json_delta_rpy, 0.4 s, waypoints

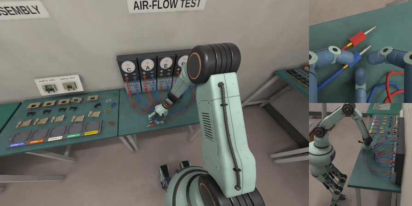R 382 150 16, -18 59 -79, 71 63 31, 22, tips 0 -20 132, 16 10 132, -16 9 132. Base. Head -10 54. Camera 46 197 693, 58 -10 -81, -17 -98 0

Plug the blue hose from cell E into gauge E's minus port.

{"arm": {"position": {"x": 16.2, "y": 4.5, "z": -0.4}, "rotation": {"roll": 0.0, "pitch": 0.1, "yaw": -0.2}, "grip": 0.17, "thumb": {"thumb_x": 0.0, "thumb_y": -0.3, "thumb_z": 0.3}, "index": {"index_x": 0.9, "index_y": 0.4, "index_z": 0.4}, "middle": {"middle_x": -0.7, "middle_y": 0.5, "middle_z": 0.4}}, "base": {"forward": -0.2, "left": 0.0, "turn_left": 0.0}, "head": {"pan": -0.1, "tilt": -0.1}}
